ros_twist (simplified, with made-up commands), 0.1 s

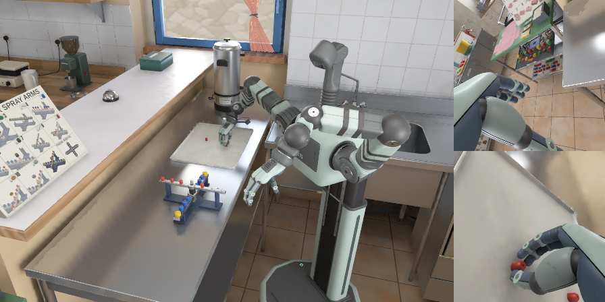R 182 -631 22, 0 1 -100, 96 29 0, 15, tips 12 25 104, 20 53 105, 6 53 105, -8 34 55. L 494 266 355, 0 0 -100, -100 0 0, 81, tips 13 10 103, 18 -89 104, 3 -89 105, -11 -90 102. Base. Camera 975 1039 1005, -38 -79 -49, -90 43 0

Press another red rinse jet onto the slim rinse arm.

right_twist: {linear: {x: 0.000, y: 0.000, z: 0.000}, angular: {x: 0.00, y: 0.00, z: 0.00}}
right_gripper: {position: 0.007}
right_thumb: {thumb_x: 0.000, thumb_y: 0.009, thumb_z: 0.000}
right_index: {index_x: 0.000, index_y: -0.030, index_z: 0.000}
right_middle: {middle_x: 0.000, middle_y: -0.020, middle_z: 0.000}
right_ring: {ring_x: 0.000, ring_y: 0.000, ring_z: 0.000}
left_twist: {linear: {x: 0.000, y: 0.000, z: 0.000}, angular: {x: 0.00, y: 0.00, z: 0.00}}
left_gripper: {position: 0.081}
left_thumb: {thumb_x: 0.000, thumb_y: 0.000, thumb_z: 0.000}
left_index: {index_x: 0.000, index_y: 0.000, index_z: 0.000}
left_middle: {middle_x: 0.000, middle_y: 0.000, middle_z: 0.000}
left_ring: {ring_x: 0.000, ring_y: 0.000, ring_z: 0.000}
cmd_vel: {linear: {x: 0.000, y: 0.000}, angular: {z: 0.00}}
